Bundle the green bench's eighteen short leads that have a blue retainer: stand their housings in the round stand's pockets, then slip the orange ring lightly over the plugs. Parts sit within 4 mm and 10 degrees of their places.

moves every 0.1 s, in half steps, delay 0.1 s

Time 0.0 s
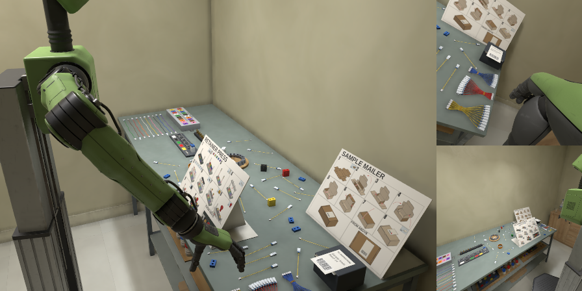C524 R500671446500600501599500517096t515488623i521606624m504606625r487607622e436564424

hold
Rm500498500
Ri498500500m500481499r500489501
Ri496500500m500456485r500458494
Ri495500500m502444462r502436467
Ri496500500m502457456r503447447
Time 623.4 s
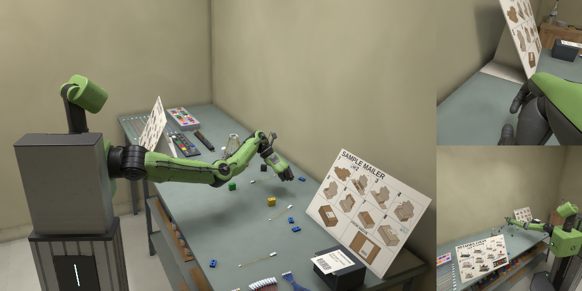C524 R578712633540590519544499410010t518529606i518565607m506544574r490540566e502682590

R497500506 B514501543
R494500508 B515501547
B513500538
B507500519
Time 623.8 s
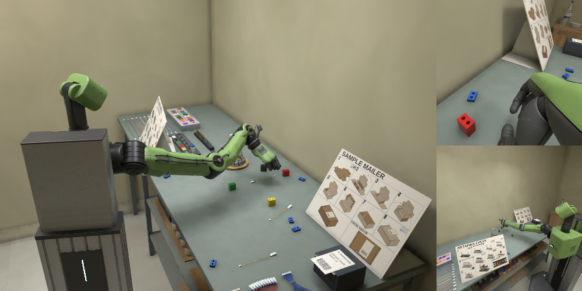C524 R565712662538590523555499416010t518529606i518565607m506544574r490540566e495682607

R503498495
R505498494
hold
hold
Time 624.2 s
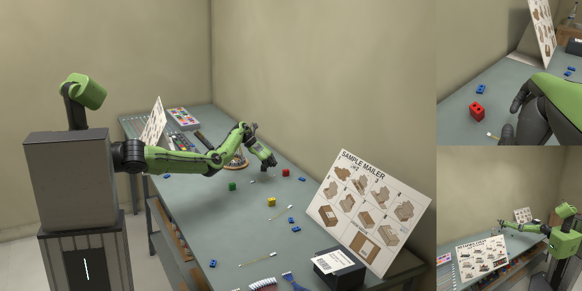C524 R563712665537590524556499417010t518529606i518565607m506544574r490540566e493682612

hold
hold
hold
hold
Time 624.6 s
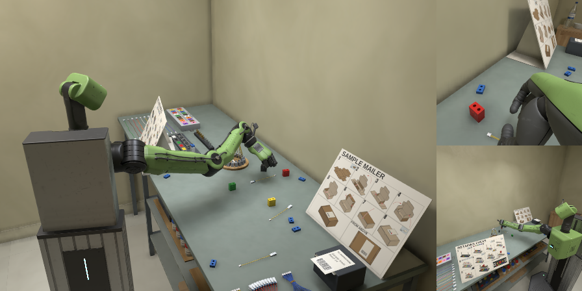C524 R563712665537590524556499417010t518529606i518565607m506544574r490540566e493682612

hold
hold
R511520504497490500500
R521540511496480498500
R520554513496480498500
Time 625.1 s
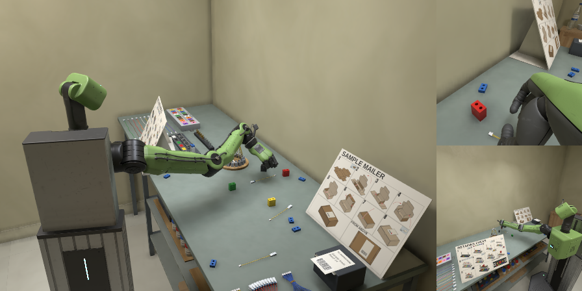C524 R564714666536590525560498420010t518529606i518565607m506544574r490540566e493682612

R513556507497484500500
R507550502497490500500
R503540500
R500530500502498499500
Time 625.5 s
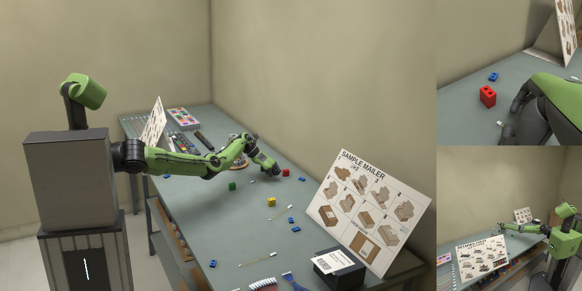C524 R567726668534590526568496427010t518529606i518565607m506544574r490540566e492686612

R500520500502498499500
R500514500500498500500
R500510500
hold
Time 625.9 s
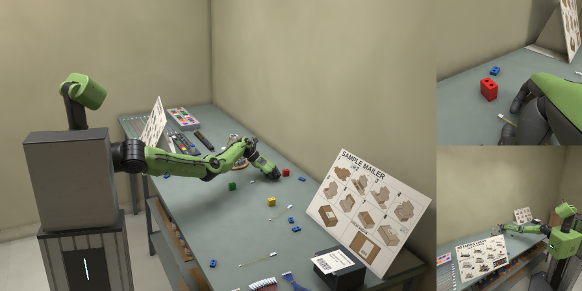C524 R567730668534590527569496427010t518529606i518565607m506544574r490540566e491687612

Rt499499501
R500506500
hold
Rt499503501i500496500
R500502500t499504501
R500500500t500504501i501495501
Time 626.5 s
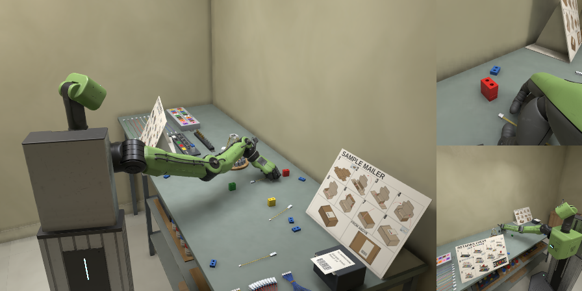C524 R567730668534590527569496428008t518531606i518564608m506544574r490540566e491687612

R502500499i501495500
Rt500502500i501495500
Ri500495500
Rt499502500i500495500
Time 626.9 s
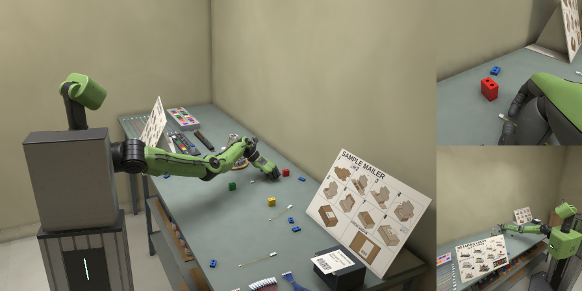C524 R567730668534590527569496428002t518534606i519559608m506544574r490540566e491687612

Rt499502500i500495500
Rt500503500i501495499
Rt500503500
Rt500503500i500498500
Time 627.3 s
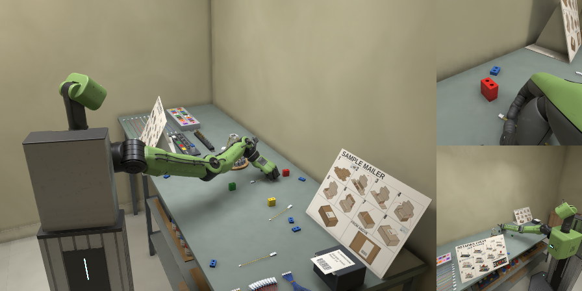C524 R567730668534590527569496427000t518537606i519552608m506544574r490540566e491687612

Rt500504500i500499500
Rt500504500
Rt500504500
Rt500501499i500498499
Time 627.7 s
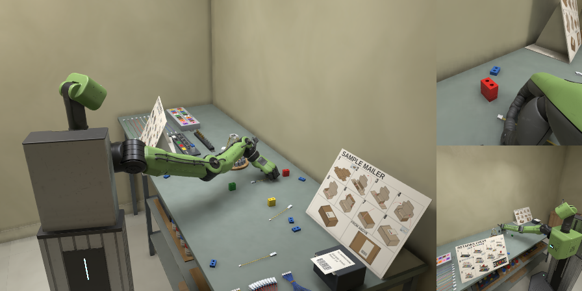C524 R567730668534590527569496427000t518540607i519552608m506544574r490540566e491687612

R500500500m500500498r500500498
Ri501497498m500500497
R500498500r500500497
R500492500m500500498
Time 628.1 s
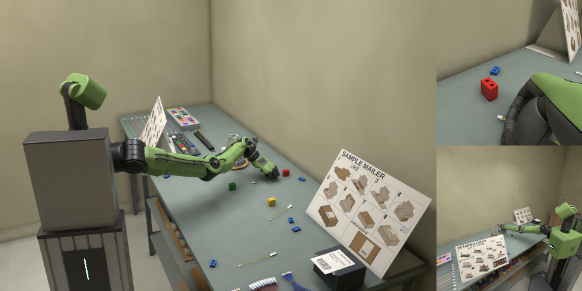C524 R567730668534590527569496427000t518539606i519552608m506544572r490540564e491687612

R500484500i500498499
R500480500500502500500
R500476500
R498466501500502500500
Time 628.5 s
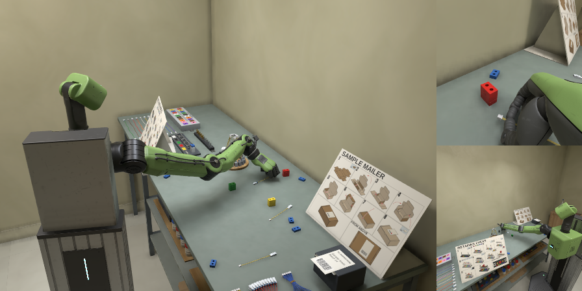C524 R567727668534590527568496427000t518539606i519552608m506544571r490540563e491686612

R498452501502504499500
R499436498
R499424498502502499500
R499422498503502500500
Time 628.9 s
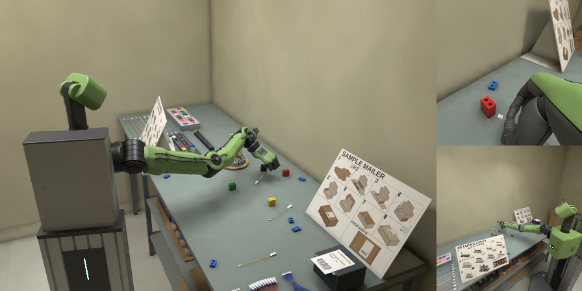C524 R567715668535590526567496425000t518539606i519551608m506544570r490540563e493683612

R499430498503500500500
R500456500502500499500
hold
hold
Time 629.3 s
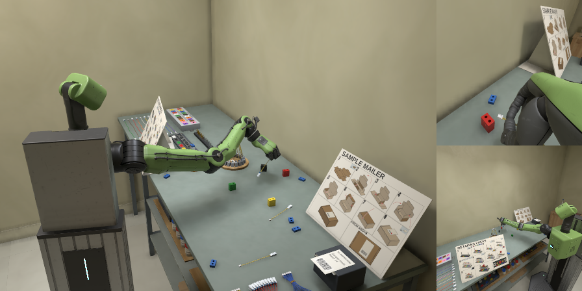C524 R567703668536589528566497425000t518539606i519551608m506544570r490540563e495678612

hold
hold
hold
hold
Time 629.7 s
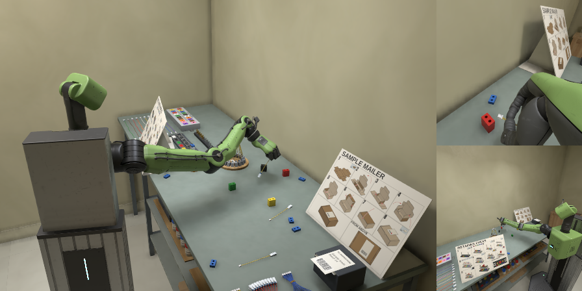C524 R567703668536589528566497425000t518539606i519551608m506544570r490540563e495678612

hold
R498496501
R498486501e500486500
R500468500e500468500
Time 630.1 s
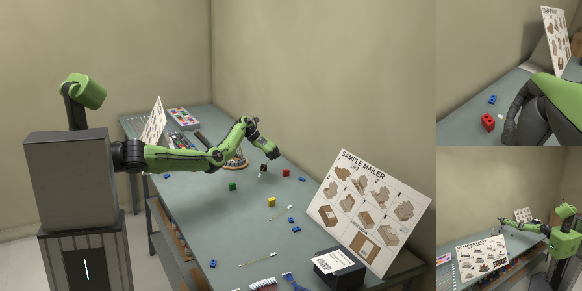C524 R567703668536589528566497425000t518539606i519551608m506544570r490540563e495678612

R500454500e500456500
R500446500e500452500
R500444500e500452500
R500450500e500454500
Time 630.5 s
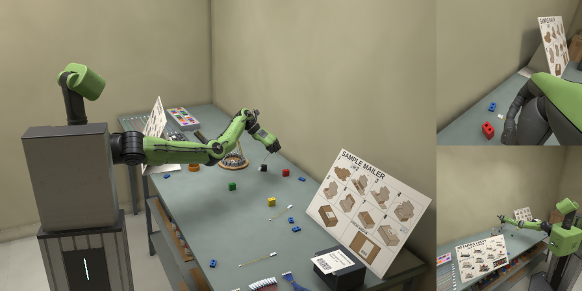C524 R567693668536589528566497425000t518539606i519551608m506544570r490540563e495670612

R498452501e500454500
R498454501e500454500
R500454500e500454500
R500460500e500456500
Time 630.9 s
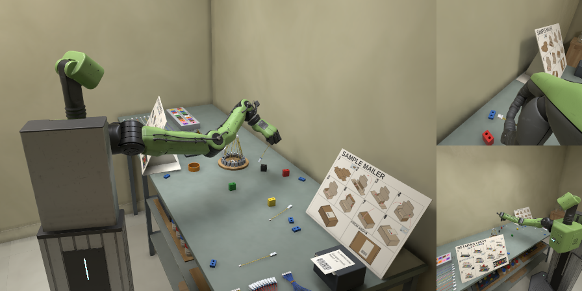C524 R567682668536589528566497425000t518539606i519551608m506544570r490540563e495660612

R501472502e498464501
R500488500
R500498500500500500500
hold
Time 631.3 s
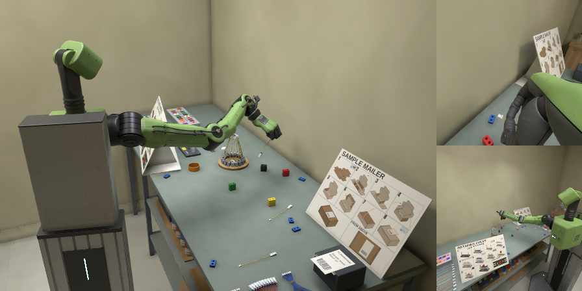C524 R567678668536589528566497425000t518539606i519551608m506544570r490540563e495652612

hold
hold
B499500501
B491500510
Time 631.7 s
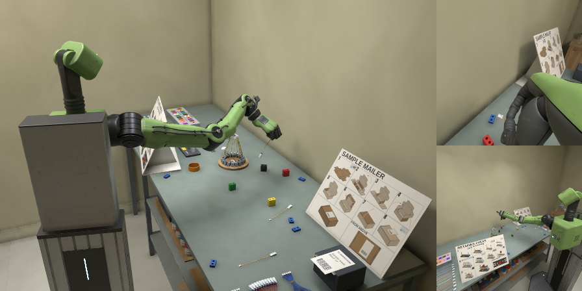C524 R567678668536589528566497425000t518539606i519551608m506544570r490540563e495652612

B478499527
R496498498 B464499545
R495494496 B454498555
B451498558
